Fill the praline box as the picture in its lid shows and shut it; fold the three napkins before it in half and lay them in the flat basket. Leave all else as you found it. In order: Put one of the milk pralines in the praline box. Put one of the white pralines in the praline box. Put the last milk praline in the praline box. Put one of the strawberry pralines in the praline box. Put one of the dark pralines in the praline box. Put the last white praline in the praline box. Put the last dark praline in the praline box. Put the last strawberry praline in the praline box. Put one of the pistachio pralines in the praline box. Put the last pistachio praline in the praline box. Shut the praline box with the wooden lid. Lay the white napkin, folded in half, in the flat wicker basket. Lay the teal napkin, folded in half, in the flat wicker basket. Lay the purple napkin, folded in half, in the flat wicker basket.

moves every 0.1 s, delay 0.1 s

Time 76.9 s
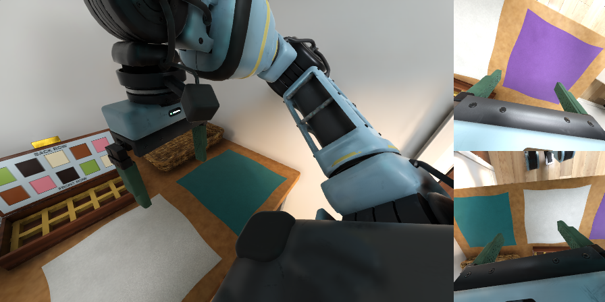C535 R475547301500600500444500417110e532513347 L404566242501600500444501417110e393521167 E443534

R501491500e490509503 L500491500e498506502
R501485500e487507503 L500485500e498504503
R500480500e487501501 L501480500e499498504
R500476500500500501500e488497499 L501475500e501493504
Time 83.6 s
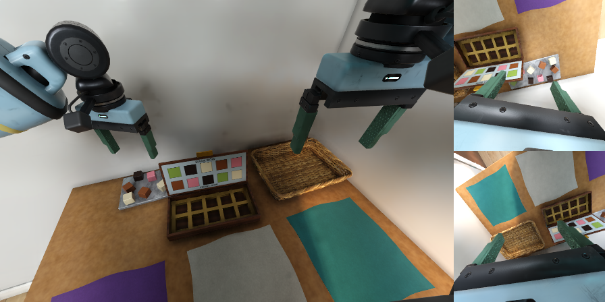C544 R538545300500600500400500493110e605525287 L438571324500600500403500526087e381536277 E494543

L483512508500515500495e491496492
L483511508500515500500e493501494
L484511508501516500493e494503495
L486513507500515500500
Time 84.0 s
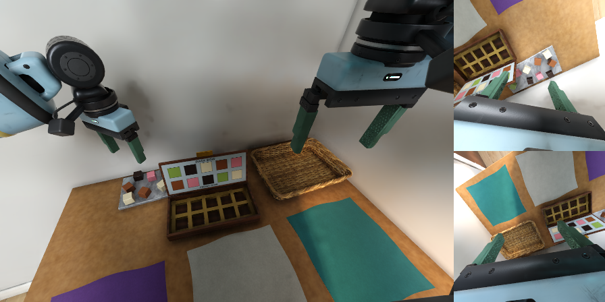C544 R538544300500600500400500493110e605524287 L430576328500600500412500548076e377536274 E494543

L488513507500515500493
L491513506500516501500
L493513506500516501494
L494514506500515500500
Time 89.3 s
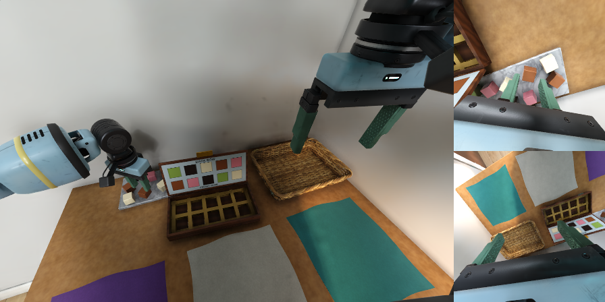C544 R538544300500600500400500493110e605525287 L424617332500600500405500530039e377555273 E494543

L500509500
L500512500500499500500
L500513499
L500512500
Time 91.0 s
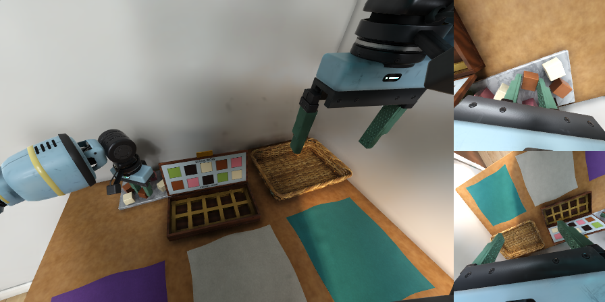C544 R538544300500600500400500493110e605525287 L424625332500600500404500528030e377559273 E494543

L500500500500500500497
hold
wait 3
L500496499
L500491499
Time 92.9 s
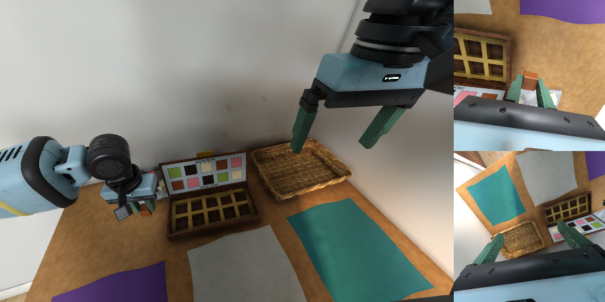C544 R538545300500600500400500493110e605525287 L439612308500600500401500487028e372554269 E494543

L543502494499496500500
L541504495500497500500
L532509497500498499500
L521513500500498499500
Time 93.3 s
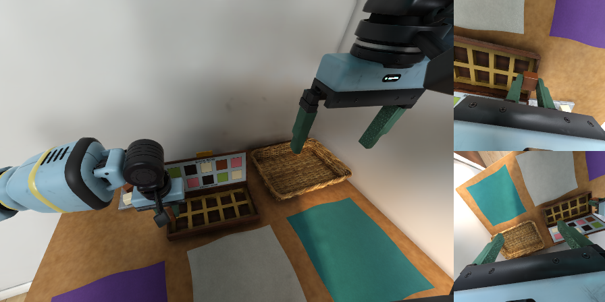C544 R538545300500600500400500493110e605525287 L458614304500600500402500481028e386558280 E494543

L511513501e509504505
L504509502
L501504501
L499502500
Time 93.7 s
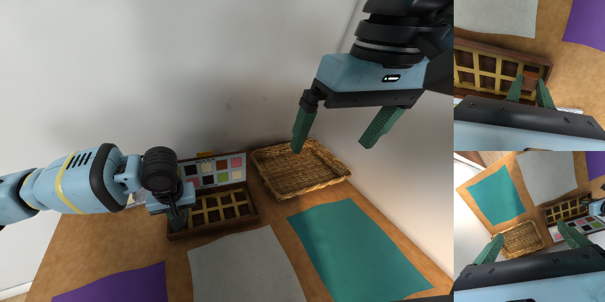C544 R538545300500600500400500493110e605525287 L461618305500600499402500480028e389560281 E494543

hold
hold
L500500500
L500502500
L500505500
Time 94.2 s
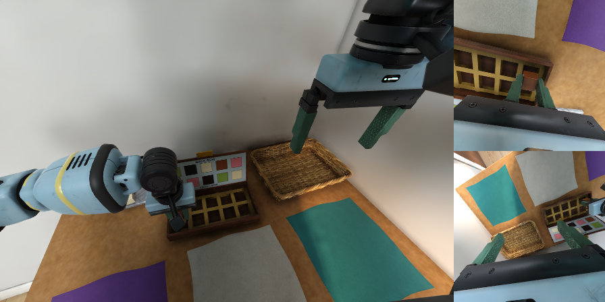C544 R538545300500600500400500493110e605525287 L461619305500600500402500480028e388560281 E494543

L500506500
L500505500
L500505500
L500506500
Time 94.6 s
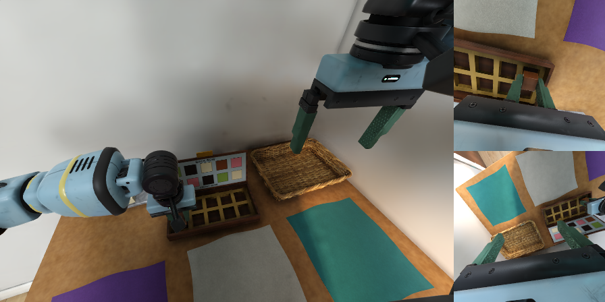C544 R538545300500600500400500493110e605525287 L461621305500600500402500480028e389561281 E494543

L500506500
L500505500
L500505500
L500505500
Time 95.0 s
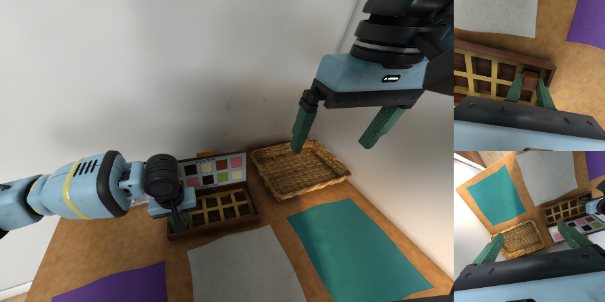C544 R538545300500600500400500493110e605525287 L461624305500600499402500480028e389563280 E494543

L500504500
L500503500
L500503500
L500503500
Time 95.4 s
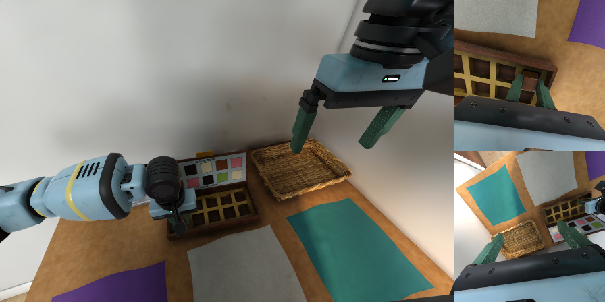C544 R538545300500600500400500493110e605525287 L461625305500600500402500480028e389564280 E494543

L500503500
L500503500
L500503500
L500500500
hold
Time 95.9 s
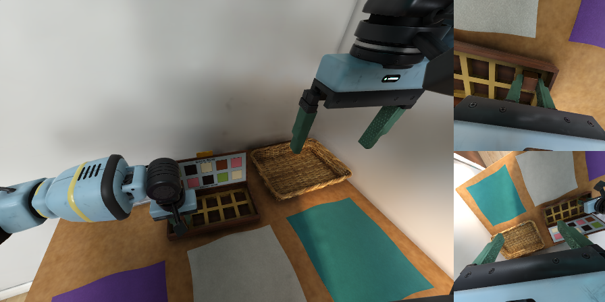C544 R538545300500600500400500493110e605525287 L461626305500600499402500480028e389564280 E494543

hold
hold
L500500499
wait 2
L500500500500500500510
hold
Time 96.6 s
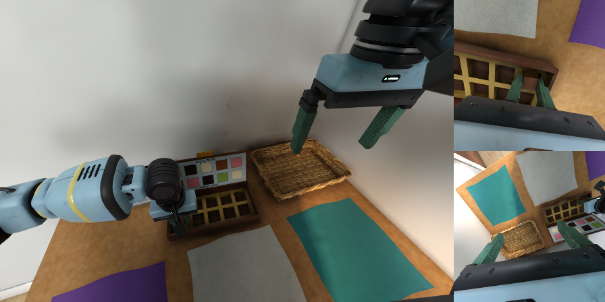C544 R538545300500600500400500493110e605525287 L461626305500600500402500480028e389564280 E494543

hold
hold
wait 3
L500497500
L500492499
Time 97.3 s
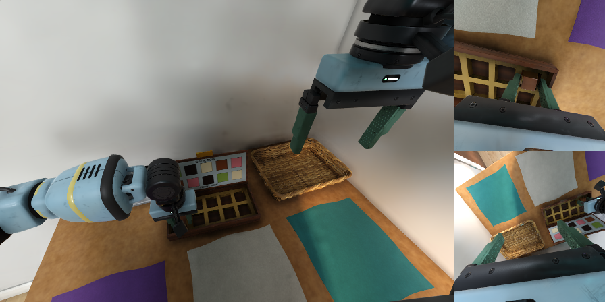C544 R538545300500600500400500493110e605525287 L461626305500600499402500480038e389564280 E494543

L499485499
L498480499
L493480500
L484483500
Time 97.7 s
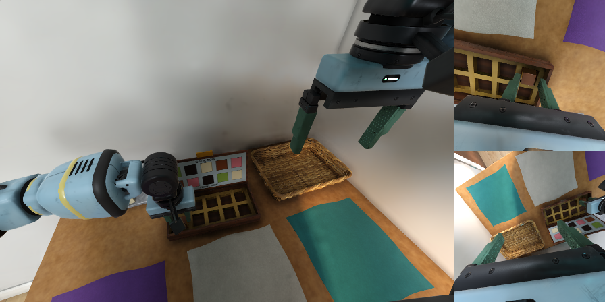C544 R538545300500600500400500493110e605525287 L460619304500600500402500480038e387561280 E494543

L472488500500499500500
L463493501500498500500
L459496501500498501500e471490477
L459497502500498501503
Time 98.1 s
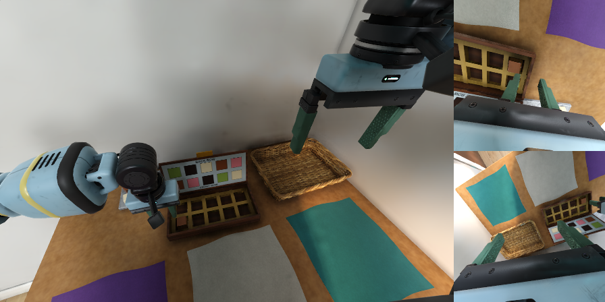C544 R538545300500600500400500493110e605525287 L447615305500600500402500478038e376557272 E494543

L459497505500498500500
L461497508500497500500
L465499516500494500500
L468502524500492500500
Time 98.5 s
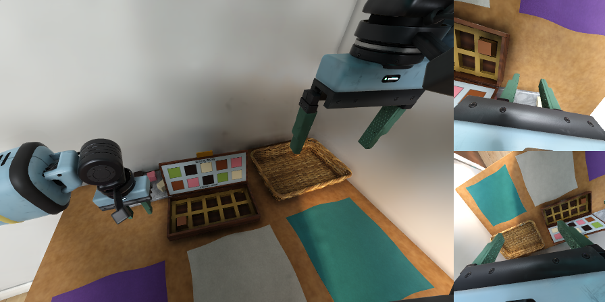C544 R538545300500600500400500493110e605525287 L429613308500600500403500474041e367555263 E494543

L471503528500491501500
L472504529500491501500
L476506526500492500500
L481510521500493500500e503500504
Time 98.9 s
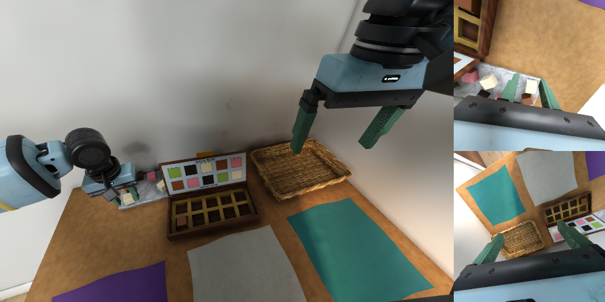C544 R538545300500600500400500493110e605525287 L417615321500600500408500461041e368555263 E494543

L488515513
L495518506
L499518502
L500515501
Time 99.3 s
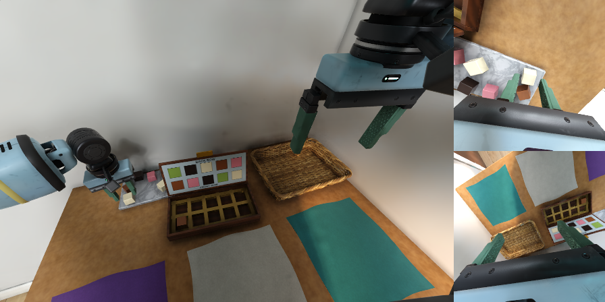C544 R538545300500600500400500493110e605525287 L413620326500600500410500457041e369557264 E494543

L500510500
L500506499
hold
hold
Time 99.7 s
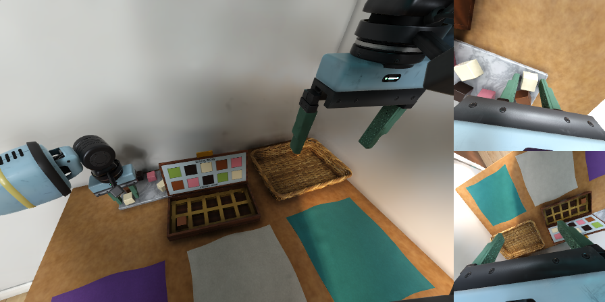C544 R538545300500600500400500493110e605525287 L413625326500600500410500457041e369559265 E494543

hold
hold
hold
L499500501
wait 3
L501500500500499500497
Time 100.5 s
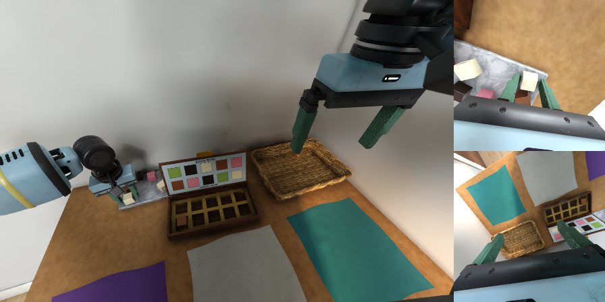C544 R538545300500600500400500493110e605525287 L412625326500600500410500457041e369559265 E494543

L500500500500499500496
L500500500
L500500500500501500497
hold
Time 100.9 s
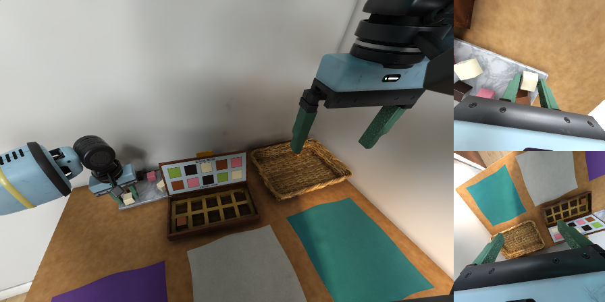C544 R538545300500600500400500493110e605525287 L412625326500600500410500457034e369559265 E494543

L500500500500500500497
hold
L500500500500500500497
hold
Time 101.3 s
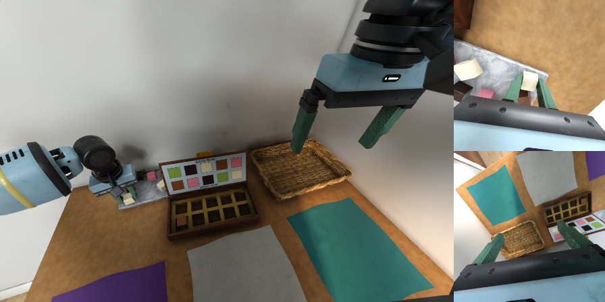C544 R538545300500600500400500493110e605525287 L412625326500600500410500457029e369559265 E494543

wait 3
L500496500500500500497
L500492499500500500496
L500485498500500500509
L500480497500500500509
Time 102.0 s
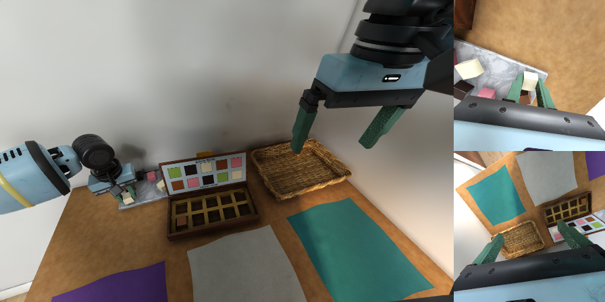C544 R538545300500600500400500493110e605525287 L412624326500600500410500457027e369558264 E494543

L504479492500501500500
L510482486500504500500
L518487478500507500500e495492495
L523492472500509500500
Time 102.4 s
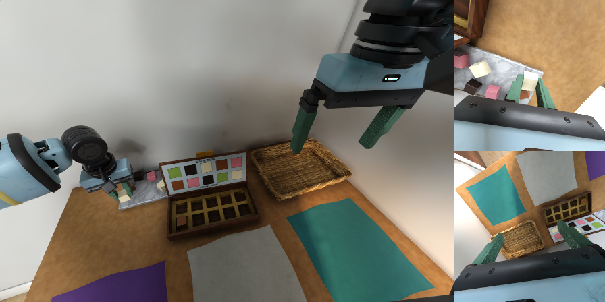C544 R538545300500600500400500493110e605525287 L415614321500600501408500461028e366554262 E494543

L526494470500510500500
L528495471499510500500
L532497480499507500500
L536499490500505500500
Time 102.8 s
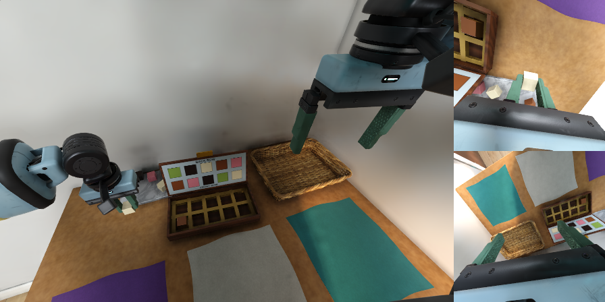C544 R538545300500600500400500493110e605525287 L427612308499600501403500474028e367555263 E494543

L540500498
L542500503e526502528
L542500505e529501528
L542500506500501499500e532502527
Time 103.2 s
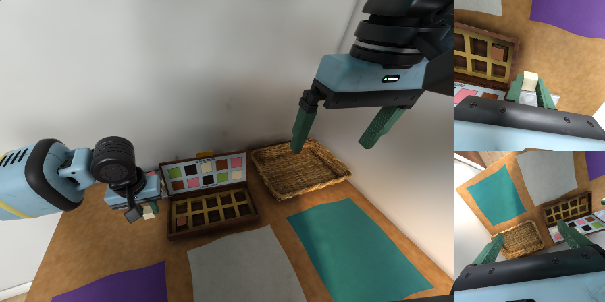C544 R538545300500600500400500493110e605525287 L442612307499600500403499477028e375556272 E494543

L542501505
L543501505
L542500505
L542501505500501500500
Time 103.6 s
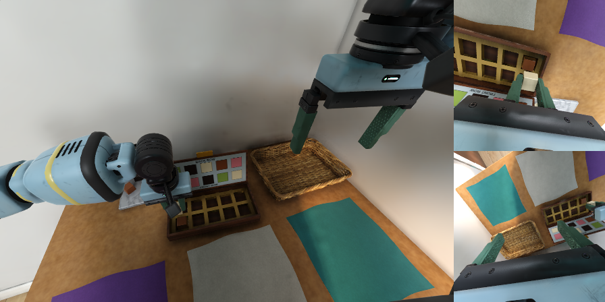C544 R538545300500600500400500493110e605525287 L463612309500600500402500478028e394558284 E494543

L542501505
L542500505e539498516
L542500505
L542500504
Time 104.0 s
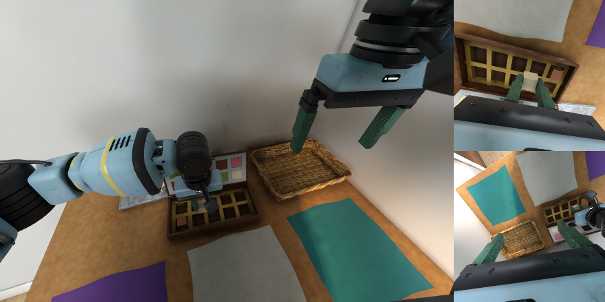C544 R538545300500600500400500493110e605525287 L482612311499600500402499479028e411558291 E494543

L542501504500501499500
L541501505
L539503505
L534505504501501500500
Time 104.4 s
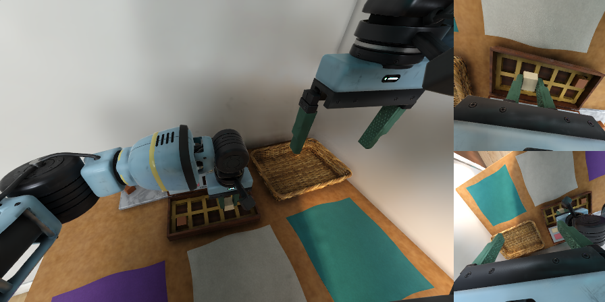C544 R538545300500600500400500493110e605525287 L500613313500600500402500480028e429559293 E494543

L522511504
L512516504e513504499
L505514503
L501509501
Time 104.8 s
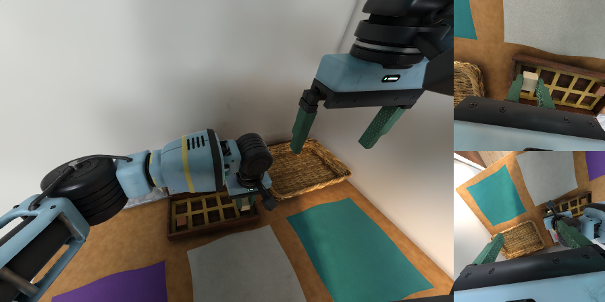C544 R538545300500600500400500493110e605525287 L509618315499600501402500481028e437561293 E494543

L500505500
hold
hold
hold
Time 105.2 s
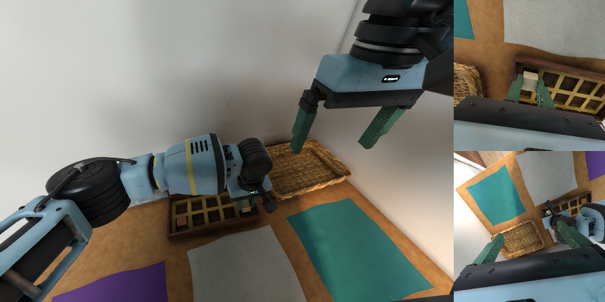C544 R538545300500600500400500493110e605525287 L509620315500600501402500481028e437562293 E494543

L500501500
L500502501
L500504501
L500505501
L499506501
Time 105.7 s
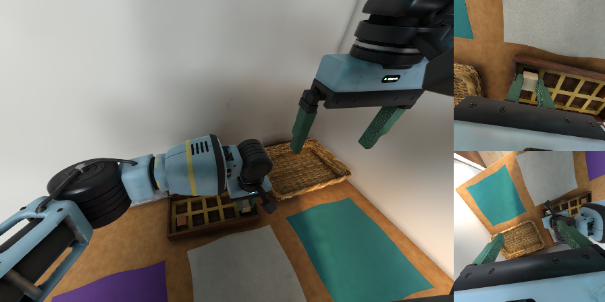C544 R538545300500600500400500493110e605525287 L509622315500600501402500481028e437563293 E494543

L499505501
L500505501
L500505501
L500506500
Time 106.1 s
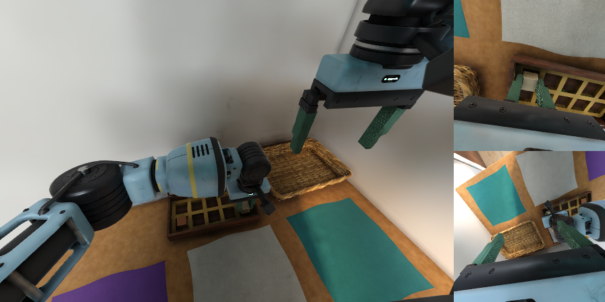C544 R538545300500600500400500493110e605525287 L509624315500600501402500481028e437564292 E494543

L500505500
L500504500
L500503500
L500503500
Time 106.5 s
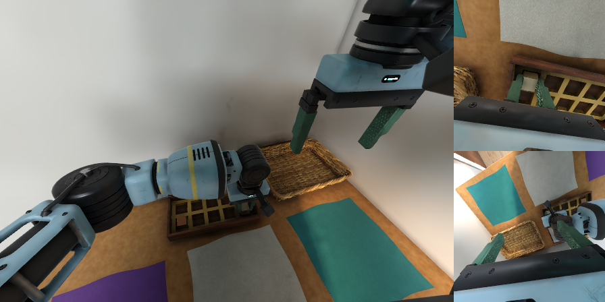C544 R538545300500600500400500493110e605525287 L509626315500600501402500481028e437565292 E494543

L500503500
L500500500
hold
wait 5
L500500500500500500510
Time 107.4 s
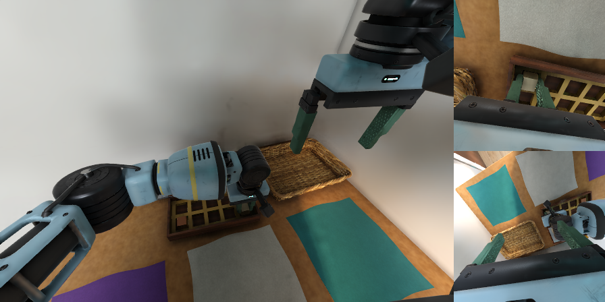C544 R538545300500600500400500493110e605525287 L509627315500600501402500481028e437565292 E494543

hold
hold
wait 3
L500496500
L500491500
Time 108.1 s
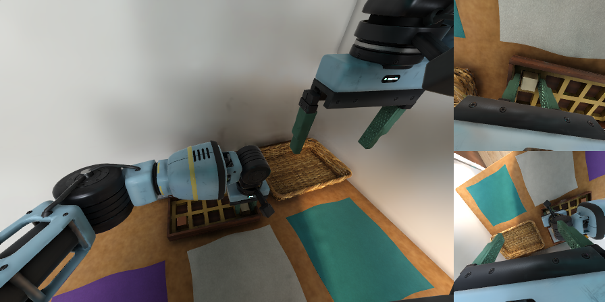C544 R538545300500600500400500493110e605525287 L509626315500600501402500481038e437565292 E494543

L500484500
L498479499
L490480497
L480485497499501500500
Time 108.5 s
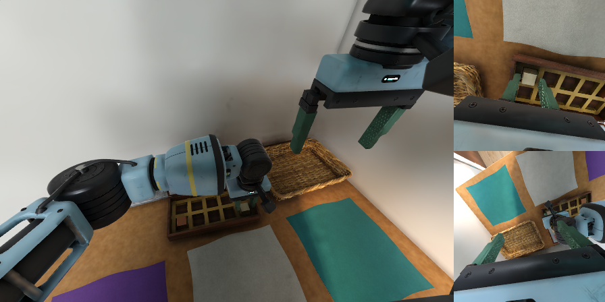C544 R538545300500600500400500493110e605525287 L508619315500600501402500481038e434561293 E494543

L469492496499502500500
L461496495500503500500e460497497
L457498495500503500500e458496495
L457498495500502500500e459497492
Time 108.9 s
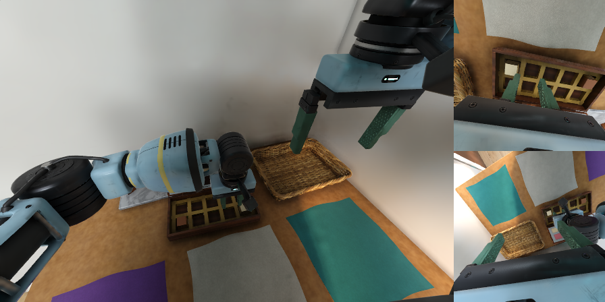C544 R538545300500600500400500493110e605525287 L494615313500600501401500484038e418560292 E494543

L457499494500502501500e460498490
L457499495500503501500e461498488
L457499495499503500500e461497485
L456498495499502500500
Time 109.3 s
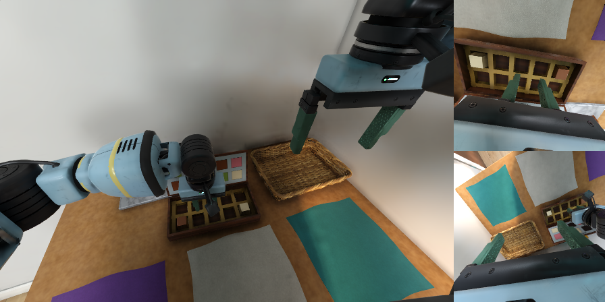C544 R538545300500600500400500493110e605525287 L474615311500600501401500488038e400559287 E494543

L456499494500502501500
L457499494500503501500
L457498495500503500500
L456498495499502500500
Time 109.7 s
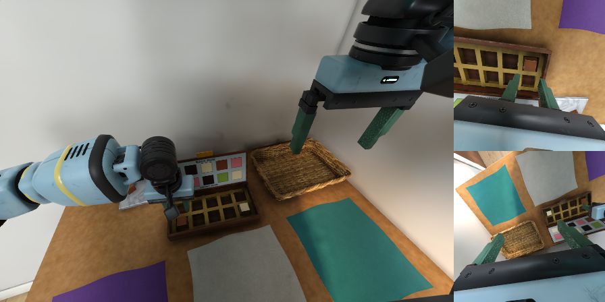C544 R538545300500600500400500493110e605525287 L455614309500600501400500492038e383558278 E494543

L456499494499502500500e469493474
L457499495500503501503e470492473
L460499499500504501500e476493476
L464499504499506500500
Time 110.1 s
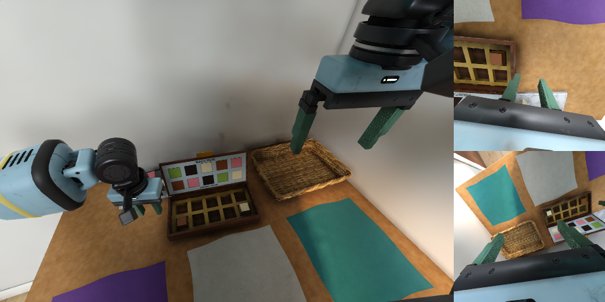C544 R539545300500600500400500493110e605525287 L436613307500600501400500496041e370555266 E494543

L470500513499510500500
L477502520500514500500
L480502524500516500500
L481501526500517501500
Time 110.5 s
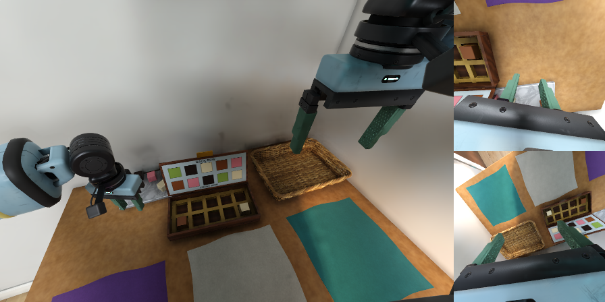C544 R539545300500600500400500493110e605525287 L424614314500600500401500513041e367554263 E494543

L481501526500517501500
L481502526500517500500
L482502525500516500500
L482502525500516501500
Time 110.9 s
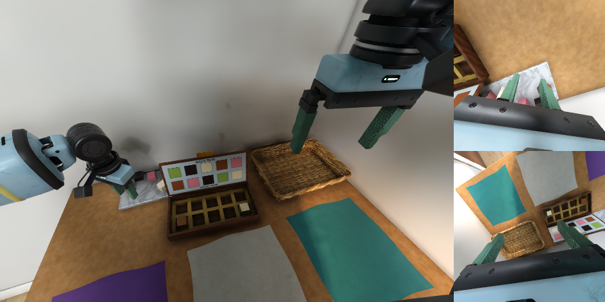C544 R538545300500600500400500493110e605525287 L417614324500600500406500535041e369554265 E494543

L483503523500516500500
L485507520500514500500
L490514514500509500500e507501508
L496519507
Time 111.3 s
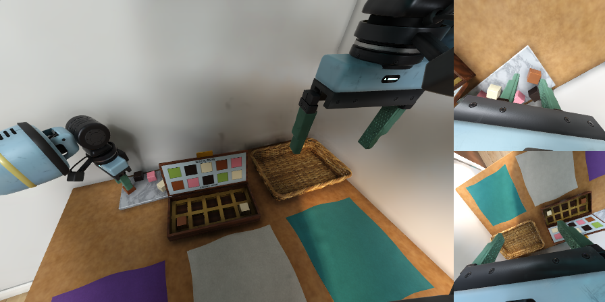C544 R538545300500600500400500493110e605525287 L409617336500600500418500557041e373555270 E494543

L499518502
L500516500
L500511500
L500506501
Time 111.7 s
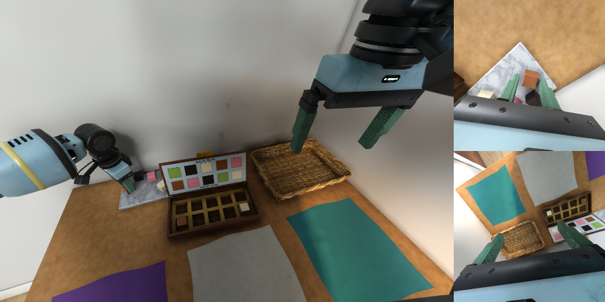C544 R538545300500600500400500493110e605525287 L408624337500600500419500558041e374557270 E494543

L500503500
hold
hold
hold
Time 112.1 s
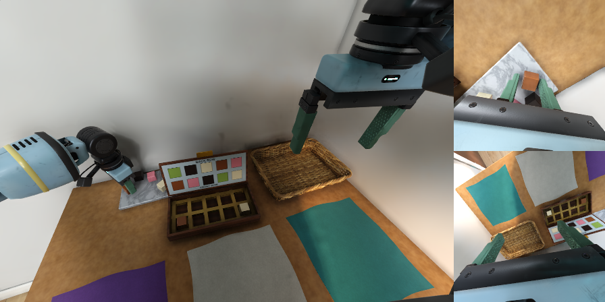C544 R538545300500600500400500493110e605525287 L408625337500600500419500558041e374558270 E494543

L500500500500500500497
L500500500500500500496
hold
L500500500500500500497
hold
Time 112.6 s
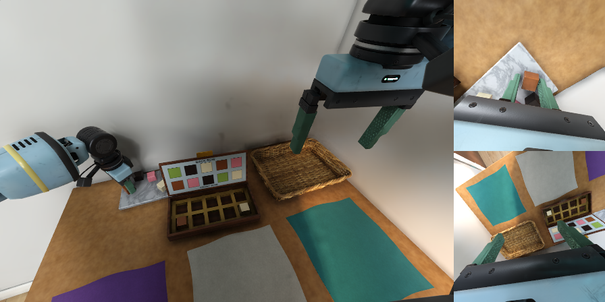C544 R538545300500600500400500493110e605525287 L408625337500600500419500558034e374558270 E494543

L500500500500500500497
hold
L500500500500500500497
hold
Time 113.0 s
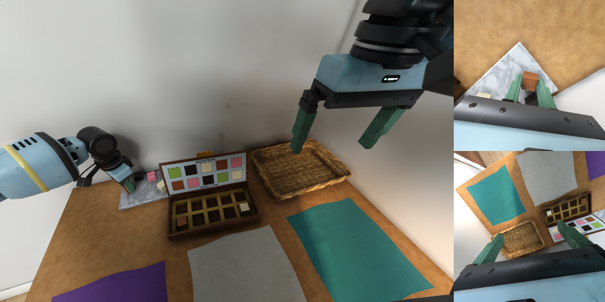C544 R538545300500600500400500493110e605525287 L408625337500600500419500558029e374558270 E494543

hold
hold
hold
L500500500500500500497
L500500500500500500496
L500500500500500500509
L500500500500500500509
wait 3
L500496500
L500491499
L500483498
